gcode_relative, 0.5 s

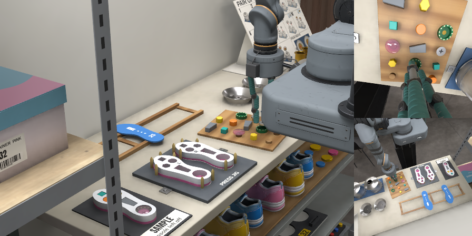R 343 -203 50, -2 1 -100, 84 -55 -2, 23. Camera -386 1154 740, 55 -73 -41, -80 -60 -2

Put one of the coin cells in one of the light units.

G91 G1 X3.4 Y-3.0 Z-10.6 A0.0 B0.0 C0.0 S19.8
